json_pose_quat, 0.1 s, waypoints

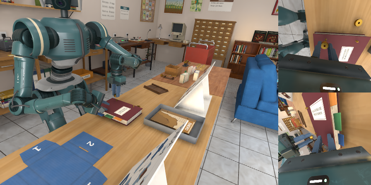R 372 -59 58, 1 83 -56, 0 -56 -83, 19. L 348 59 81, -1 0 -100, 98 -18 -1, 23. Base. Camera 896 -668 493, -44 81 -40, 86 50 8
{"right": {"position": [0.372, -0.059, 0.058], "rotation": [0.467, -0.884, 0.000, -0.003], "gripper": 0.019}, "left": {"position": [0.348, 0.059, 0.081], "rotation": [0.004, -0.767, -0.642, 0.003], "gripper": 0.023}, "base": [0.000, 0.000, 0.000]}

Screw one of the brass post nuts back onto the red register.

{"right": {"position": [0.372, -0.058, 0.051], "rotation": [0.465, -0.885, 0.001, -0.001], "gripper": 0.020}, "left": {"position": [0.349, 0.056, 0.081], "rotation": [0.003, -0.764, -0.645, 0.004], "gripper": 0.015}, "base": [-0.001, 0.000, 0.000]}
